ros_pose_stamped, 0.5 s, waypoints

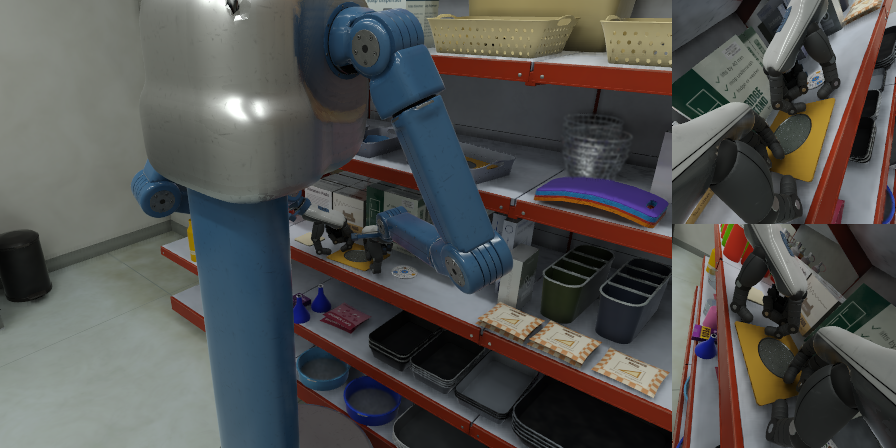R 420 45 8, 10 12 -99, 59 79 16, 15, tips 24 41 155, 24 92 157, 9 62 105, -14 57 94, -30 56 85. L 406 193 8, 12 -11 -99, -74 65 -17, 15, tips 25 -41 155, 25 -93 157, 9 -61 105, -14 -57 94, -30 -56 85. Camera -749 -886 809, 67 63 -40, 68 -73 -1
right_pose: {position: {x: 0.4196, y: 0.0450, z: 0.0077}, orientation: {x: 0.314, y: 0.946, z: 0.075, w: 0.029}}
right_gripper: {position: 0.0150}
right_thumb: {thumb_x: 0.0244, thumb_y: 0.0408, thumb_z: 0.1553}
right_index: {index_x: 0.0245, index_y: 0.0924, index_z: 0.1565}
right_middle: {middle_x: 0.0088, middle_y: 0.0618, middle_z: 0.1051}
right_ring: {ring_x: -0.0141, ring_y: 0.0571, ring_z: 0.0939}
right_little: {little_x: -0.0304, little_y: 0.0557, little_z: 0.0847}
left_pose: {position: {x: 0.4065, y: 0.1927, z: 0.0080}, orientation: {x: -0.412, y: 0.908, z: -0.076, w: 0.033}}
left_gripper: {position: 0.0152}
left_thumb: {thumb_x: 0.0248, thumb_y: -0.0406, thumb_z: 0.1554}
left_index: {index_x: 0.0245, index_y: -0.0929, index_z: 0.1567}
left_middle: {middle_x: 0.0091, middle_y: -0.0614, middle_z: 0.1052}
left_ring: {ring_x: -0.0143, ring_y: -0.0569, ring_z: 0.0940}
left_little: {little_x: -0.0301, little_y: -0.0556, little_z: 0.0849}

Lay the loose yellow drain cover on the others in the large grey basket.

right_pose: {position: {x: 0.4124, y: 0.0525, z: 0.0096}, orientation: {x: 0.319, y: 0.944, z: 0.078, w: 0.027}}
right_gripper: {position: 0.0004}
right_thumb: {thumb_x: 0.0314, thumb_y: 0.0525, thumb_z: 0.1497}
right_index: {index_x: 0.0241, index_y: 0.0922, index_z: 0.1568}
right_middle: {middle_x: 0.0087, middle_y: 0.0618, middle_z: 0.1052}
right_little: {little_x: -0.0294, little_y: 0.0556, little_z: 0.0844}
left_pose: {position: {x: 0.4010, y: 0.1863, z: 0.0090}, orientation: {x: -0.417, y: 0.905, z: -0.079, w: 0.032}}
left_gripper: {position: 0.0010}
left_thumb: {thumb_x: 0.0318, thumb_y: -0.0505, thumb_z: 0.1515}
left_index: {index_x: 0.0241, index_y: -0.0928, index_z: 0.1559}
left_middle: {middle_x: 0.0091, middle_y: -0.0615, middle_z: 0.1053}
left_ring: {ring_x: -0.0143, ring_y: -0.0573, ring_z: 0.0943}
left_little: {little_x: -0.0303, little_y: -0.0551, little_z: 0.0851}
